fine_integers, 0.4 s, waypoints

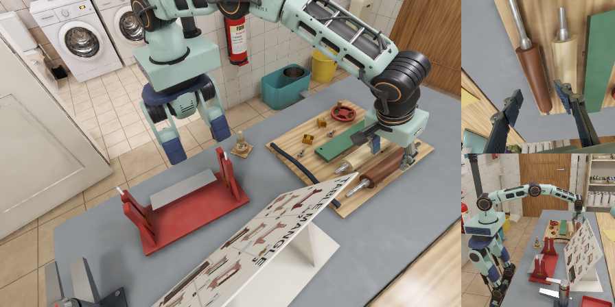R 709 321 911, 9 38 -92, -99 -2 -10, 66. Base. Camera 848 -196 1407, -60 27 -75, 52 85 -11
70940,32139,91110,-20052,19304,2899,6640,0,0,0

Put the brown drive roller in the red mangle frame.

71282,33781,86491,-19986,19378,2761,5840,-8,21,0
